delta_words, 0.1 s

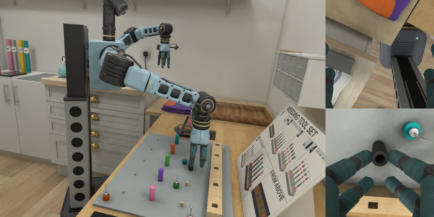R 151 420 740, 0 100 0, 13 0 99, 15, tips 18 -15 131, 19 16 131, -19 14 131, -19 -16 131. L 15 167 1509, 0 100 0, 21 0 -98, 112, tips 19 66 131, 19 -66 131, -19 -66 131, -19 66 131. Base. Camera 466, 2 29 96, 100 -6 0

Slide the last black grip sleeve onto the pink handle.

R up 1 close 15t500506497i500490496m500491496r500508497 L right 0 B500500500
